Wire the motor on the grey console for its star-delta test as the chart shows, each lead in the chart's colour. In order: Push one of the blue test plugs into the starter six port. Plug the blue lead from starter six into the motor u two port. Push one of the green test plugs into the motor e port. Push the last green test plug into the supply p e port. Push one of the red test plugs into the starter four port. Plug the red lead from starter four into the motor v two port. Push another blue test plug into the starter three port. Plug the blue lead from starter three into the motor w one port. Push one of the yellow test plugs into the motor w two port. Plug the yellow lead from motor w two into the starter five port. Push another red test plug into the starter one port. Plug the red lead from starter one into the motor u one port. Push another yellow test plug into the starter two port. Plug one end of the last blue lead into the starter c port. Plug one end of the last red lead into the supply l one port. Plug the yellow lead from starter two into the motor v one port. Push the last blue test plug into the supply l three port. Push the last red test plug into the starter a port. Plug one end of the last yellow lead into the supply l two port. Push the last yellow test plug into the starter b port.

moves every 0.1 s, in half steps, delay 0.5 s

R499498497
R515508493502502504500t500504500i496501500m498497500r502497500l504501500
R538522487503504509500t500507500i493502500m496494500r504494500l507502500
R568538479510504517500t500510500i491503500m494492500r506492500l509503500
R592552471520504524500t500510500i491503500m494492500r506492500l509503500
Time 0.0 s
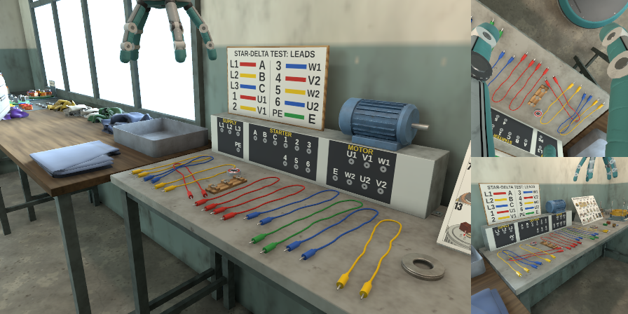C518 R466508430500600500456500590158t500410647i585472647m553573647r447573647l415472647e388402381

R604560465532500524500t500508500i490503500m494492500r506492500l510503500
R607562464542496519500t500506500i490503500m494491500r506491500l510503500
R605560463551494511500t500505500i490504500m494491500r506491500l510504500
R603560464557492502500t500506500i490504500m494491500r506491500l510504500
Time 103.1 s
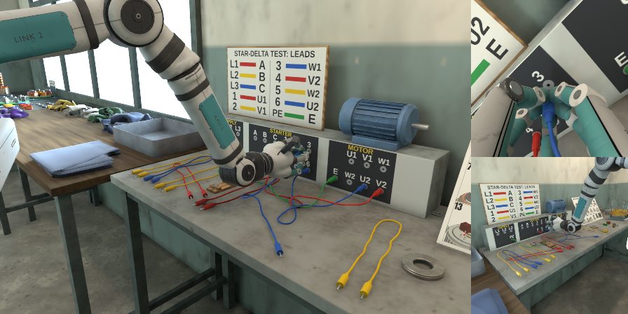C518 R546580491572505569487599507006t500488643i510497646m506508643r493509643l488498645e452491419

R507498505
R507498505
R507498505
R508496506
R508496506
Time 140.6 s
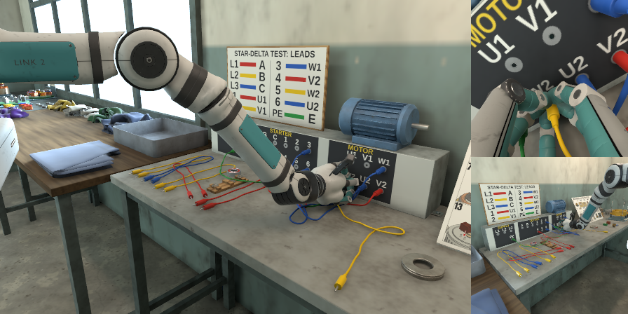C518 R575594471571521567485598485006t500493640i509497644m510508642r490508643l491497644e462509404

R495502494t500486507i511497502m503509504r497510503l488496502
R482498480t500485507i513497503m504511505r496512504l487496503
R463490462498498499500t500488505i513497503m503512504r496512504l486497503
R446468441491492496500t500496501i506499501m502511503r496508503l494499502
R440444425478484490500i501500500r497505502l499500501
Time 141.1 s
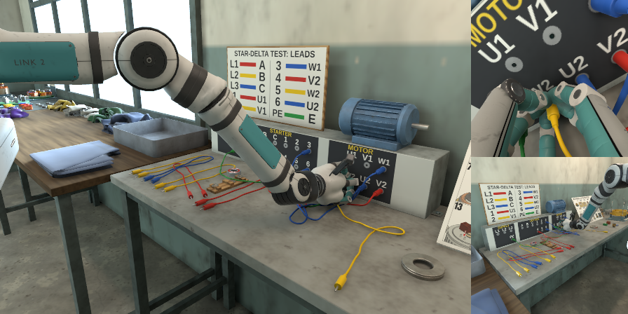C518 R575594471571521567485598485006t500492640i509496645m511508643r491508643l491497644e462509404

R452422414459466472500m500504501r498503501l501500500
R467412410444450454500t500501500m499498499r501498499
R480420409438442445500m499496499r502496499
R486436415436438442500l501500500
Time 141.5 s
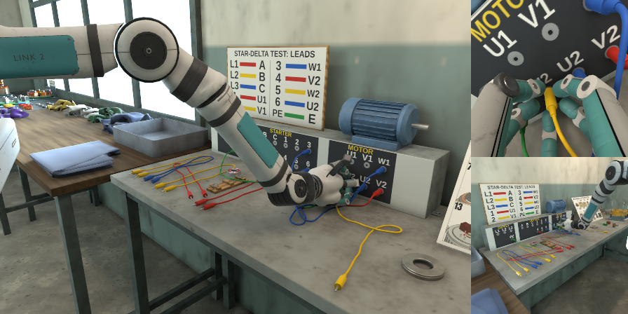C518 R571593467571521567485598484028t500477647i521493647m514515646r487518646l479493646e462503403

R486452418436434442500
R486462418435434443500
R489474417436434444500
R488484419436430449500
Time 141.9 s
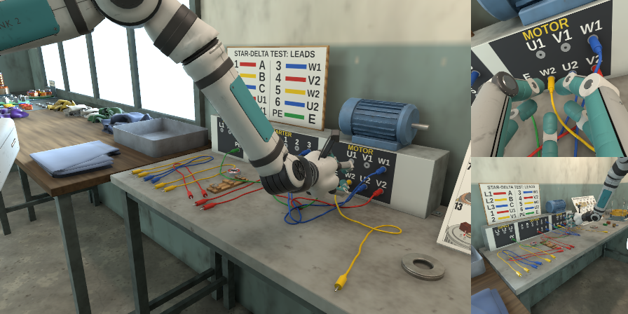C518 R561578450560529575512589456035t500477647i522493647m514522648r485522648l478493647e460481391

R487490421433428452500
R487494423434428455500
R485500422435424460500
R485506419434422465500
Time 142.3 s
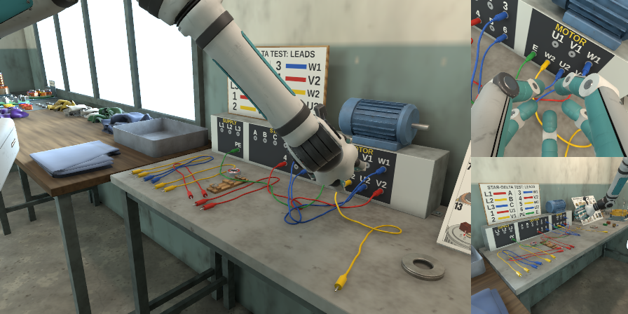C518 R557568433538546580568545442030t500478647i522493647m513519647r487519647l479493647e457472378

R486516418433420471500
R486528418431418480500
R484544414435420489500
R484556417440428495500
